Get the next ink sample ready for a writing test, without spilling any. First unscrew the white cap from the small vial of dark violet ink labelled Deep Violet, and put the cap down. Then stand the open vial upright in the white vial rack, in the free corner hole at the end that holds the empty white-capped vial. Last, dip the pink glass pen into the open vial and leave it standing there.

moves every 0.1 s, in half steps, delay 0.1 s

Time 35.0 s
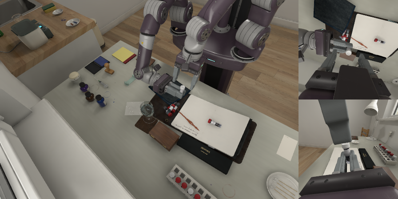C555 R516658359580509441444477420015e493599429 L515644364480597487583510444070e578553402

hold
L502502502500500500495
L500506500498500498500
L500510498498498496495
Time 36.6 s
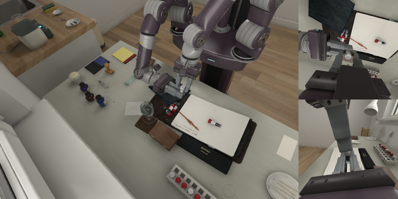C555 R516658359580509441444478420015e493599429 L514650363483597486583507445034e574555399

hold
hold
L500498502
hold
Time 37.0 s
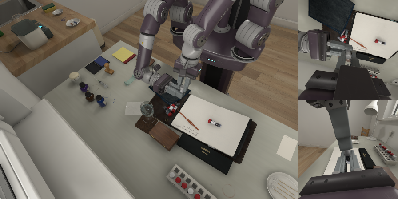C555 R516658359580509441444477420015e493599429 L514650363483597486583507445020e574555399

hold
L502498502500492502500
L502498502506468506500
L502498502510442510500
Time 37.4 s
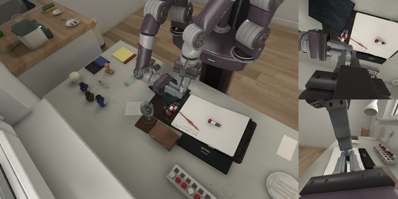C555 R516658359580509441444477420015e493599429 L514650363483597486584507446020e574555400

L500498500514416512500
L500498502518400513500
L500498502518392515500
L500500502519392517500
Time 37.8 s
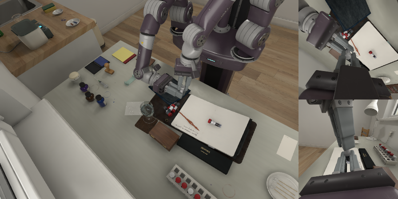C555 R516658359580509441444477420015e493599429 L514650363483598486599517501020e574555399

L500498502519394517500
L500498502518394515500
L500498500518392515500
L500498500519392517500
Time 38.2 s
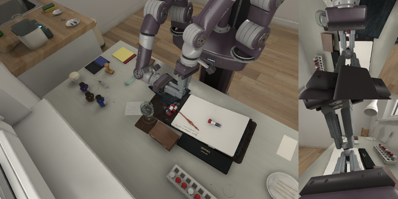C555 R516658359580509441444477421015e493599429 L514650363483598486566522572020e574555399

L500498500519392517500
L500498500516394516500
L500498500516394516500
L500498500518392515500
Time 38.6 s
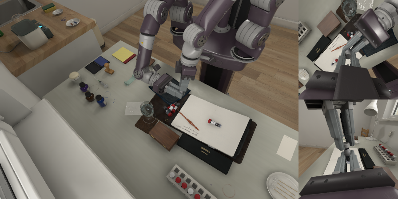C555 R516658359580508441444478421015e493600429 L515650363483598486492513599020e574555400

L500498500518392515500
L500498500518392515500
L500498500516392516500
L500498500516394516500
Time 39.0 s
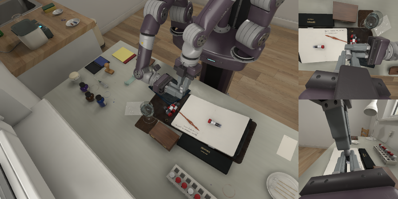C555 R516658359580508441444478420015e493600429 L514650363483598487424495564020e574555400

L500498500518394515500
L500498500518392515500
L502498500518392515500
L502498500518394515500
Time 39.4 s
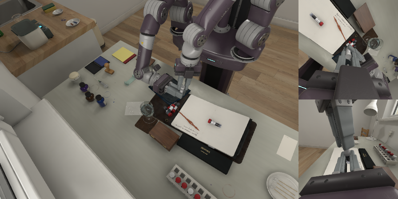C555 R516658359580508441443478420015e493600429 L514649363483598486402481490020e574555400

L502498500518392515500
L502498500518392513500
L502498500518394515500
L502500500518396515500
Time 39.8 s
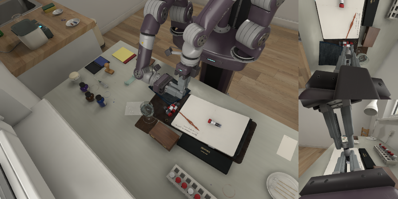C555 R516658359580509441444478420015e493599429 L514649363482597486441478422020e574555400

L502498500516402514500
R500498502 L502498502514420510500
L500498502508456506500
L500500502502486502500
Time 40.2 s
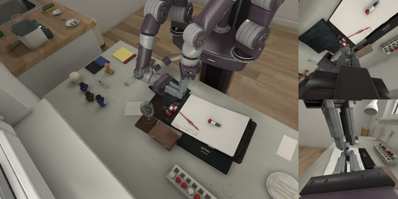C555 R516658359580509441444478420015e493599429 L514649363482597486507487401020e574555400

hold
L502498502
L502498502500500500510
hold
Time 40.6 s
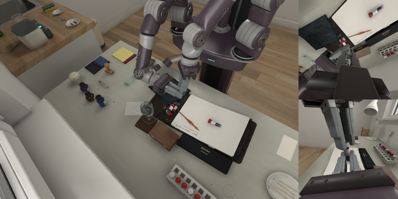C555 R516658359580509441444478420015e493599429 L514649363482597486513488402020e575555400

hold
hold
L502498500498508498500
L502498500494530494500
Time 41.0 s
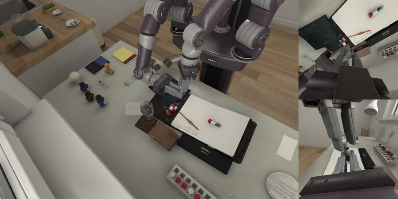C555 R516658359580509441444477420015e493599429 L514649363482597486514488402030e575555400

L500498502490556492500
L500498502486580488500
L502498502484594486500
L502500502484600484500
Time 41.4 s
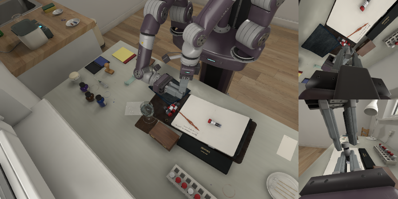C555 R516658359580509441444478420015e493599429 L514649363483597485476481405030e574555400

L502500502482602485500
L500498500482602485500
L500498502482602485500
L502498502482602485500
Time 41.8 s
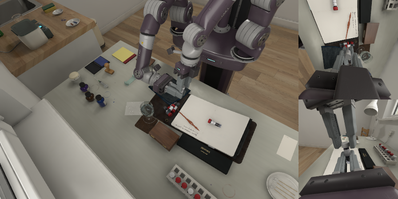C555 R516658359580509441444478420015e493599429 L514649363483597485417478449030e574555400

L502498502482602485500
L502498500484600484500
L500500502484600484500
L500498502482602485500
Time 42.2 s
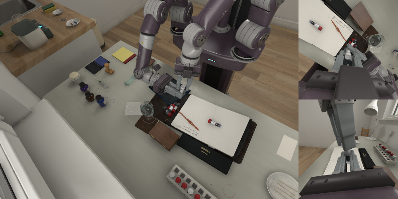C555 R516658359580509441444478420015e493599429 L514649363483597486404486523030e574555400

L500498502482602485500
L502498500482602485500
L502498500482598487500
L502498502484592486500
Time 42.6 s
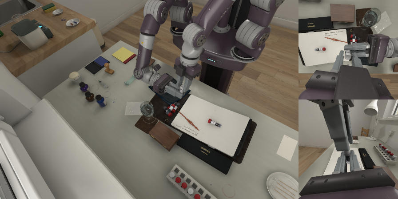C555 R516658359580509441444478420015e493599429 L514649363483598486445502583030e574555400

L502498502486576488500
L500498502492542494500
hold
hold
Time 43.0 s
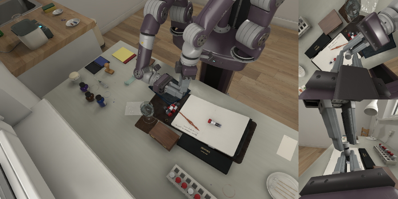C555 R516658359580509441444478420015e493599429 L514649363482597486494514599030e574555400

L502500502500498500471
hold
hold
hold
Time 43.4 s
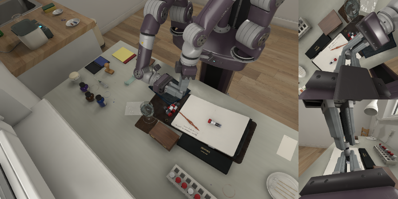C555 R516658359580509441444478420015e493599429 L514649363482597486494514599020e574555400

hold
hold
hold
L502498500504482502500
L502498500508458506500
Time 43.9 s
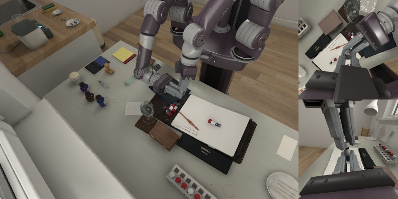C555 R516658359580509441444478420015e493599429 L514649363482597486494514599020e574555400

L502498502512432510500
L502498502514412514500
L500498502516402516500
L500498502518400515500
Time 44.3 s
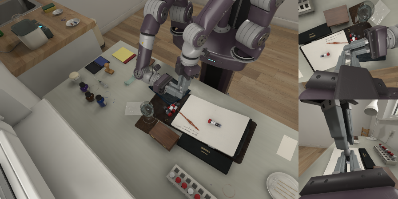C555 R516658359580509441444477420015e493599429 L514649363483597486450504587020e574555400

L502498502518398515500
L502498502518398515500
L502498502518398515500
L500498502518398515500
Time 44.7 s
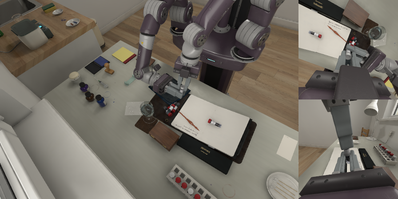C555 R516658359580509441444477420015e493599429 L514649363483597486405487530020e574555400

L500498502516398516500
L500498502516398516500
L500498502516398516500
L500498502518398515500
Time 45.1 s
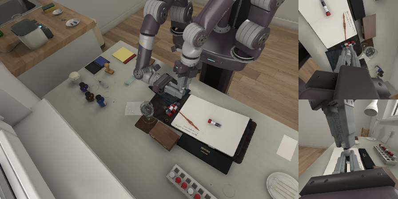C555 R516658359580508441444477420015e493600429 L514649363483597486413478456020e575555400

L500498500518398515500
L502498500516398516500
L502498502514404514500
L500498502514414514500
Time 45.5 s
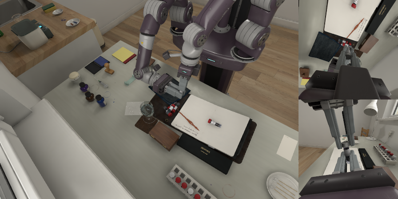C555 R516658359580509441444478420015e493599429 L515649363483597486470481406020e575555400

L500494502510442510500
L500492502504474504500
L502490502
L502488502
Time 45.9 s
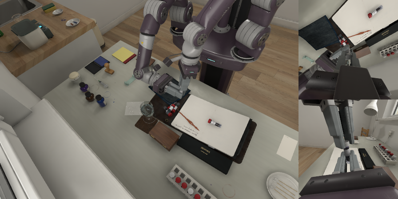C555 R516658359580509441444478420015e493599429 L515648363483597486514488402020e575555400

L502488502
L502490504
hold
L502496502
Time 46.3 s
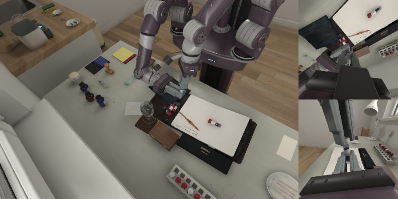C555 R516658359580509441444478420015e493599429 L515646363483597485514488402020e576555401

hold
hold
L516496490498508500500
L531494473498520498500
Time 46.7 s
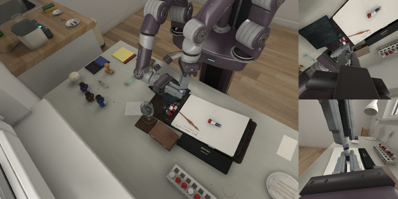C555 R516658359580509441444478420015e493599429 L515646363483597485514488402020e576554401

L555498452496534494500
L572508436496544490500
L582520427496552488500
L584530423496556486500
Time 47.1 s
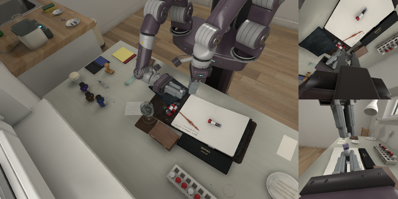C555 R516658359580509441444478420015e493599429 L525646354483598488491486401020e580554399

L584534421496556484500
R500498500 L584534423496556484500
R498496496500500498500 L584536423496558486500
R494496494502500498500 L582540425496558488500
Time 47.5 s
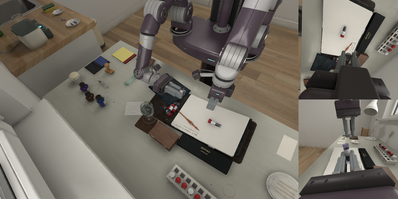C555 R516658359580509441444478420015e493599429 L542653338487599492451487414020e580557389

R492494492504502496500 L578550428498558488500
R490494490504502496500 L576558432498558488500
R490494490502502496500 L574562434500560490500
R490494490504502496500 L572564434500560490500
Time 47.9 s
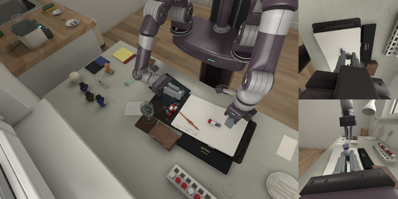C555 R514657357580508440443481420015e492600428 L558664322492600496419491443020e581563375

R490492490504502494500 L572564434500560490500
R490492490 L572564436500560492500
R488494492502500496500 L568564440500556492500
R490494492504500494500 L560564446500550492500
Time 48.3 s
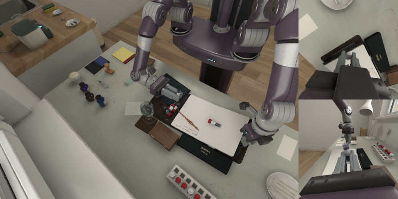C555 R512656354580507440441485421015e491601427 L573677307496600500402496483020e585574359

R490494490504502494500 L541558463498534494500
R490494490504502496500 L523550481498520496500
R488492492504502496500 L510534494
R488492492502502496500 L502522500
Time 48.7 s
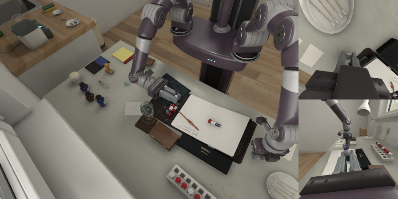C555 R510656352579506440440489421015e490602426 L582690299500600501400500510020e588585349

R488494492502502496500
R490494490504502496500
R490494490504502494500 L500498502
R490494490504502494500
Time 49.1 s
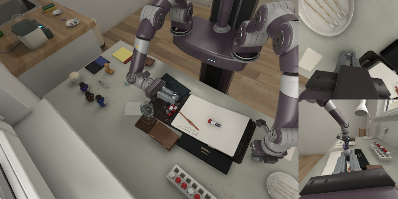C555 R507654350579505439439493421015e489603425 L583693298500600500401500510020e588587348

R488494492
R488494492502500496500
R492494494502500496500
R496496496502502498500
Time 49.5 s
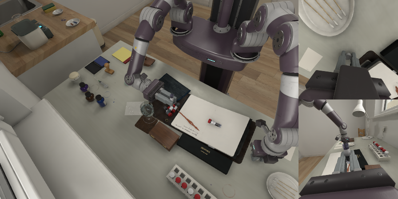C555 R505654347579504439439497421015e487604424 L583693298500600500401500510020e588587348

R498496500
hold
hold
hold
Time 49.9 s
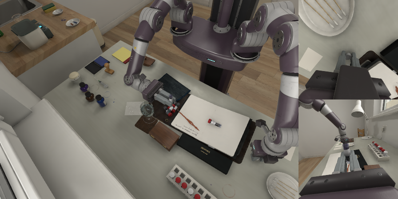C555 R504653346578504438438499422015e487604424 L583693298500600500401500510020e588587348

hold
hold
L498498504
hold
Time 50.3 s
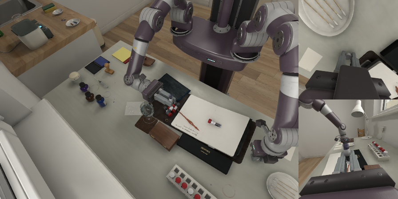C555 R504653346578504438438499422015e487605424 L583693298500600500401500510020e588587348

hold
hold
hold
L500500502
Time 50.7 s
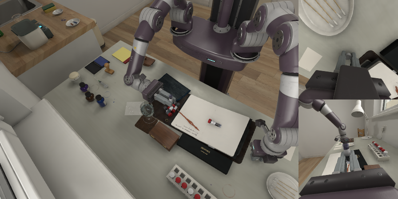C555 R504653346578504438438499422015e487605424 L582693299500600500401500510020e588587348

L500502502
L500504502
L500506502
L498508502
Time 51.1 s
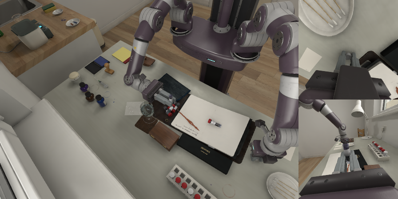C555 R504653346578504438438499422015e487605424 L582694299500600500401500510020e588588348

L498508502
L500498502
hold
hold
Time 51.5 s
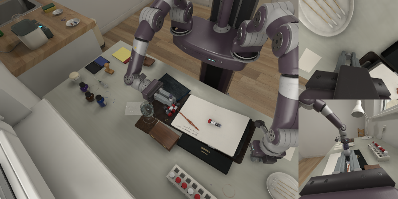C555 R504653347578504438438498422015e487605424 L582694299500600500401500510020e588589347

hold
hold
hold
L500498504500500500515
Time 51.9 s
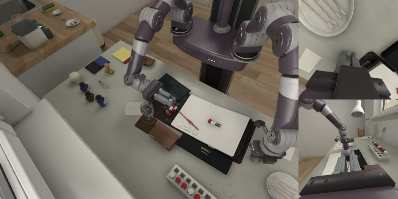C555 R504653347578504438438499422015e487605424 L582694298500600500401500510020e588588347

hold
hold
hold
hold
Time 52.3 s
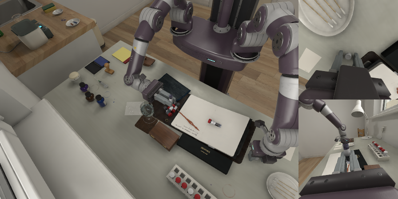C555 R504653346578504438438499422015e487605424 L582695299500600500401500510035e588588347

hold
L498494502
L498488502
L496478504498502500500
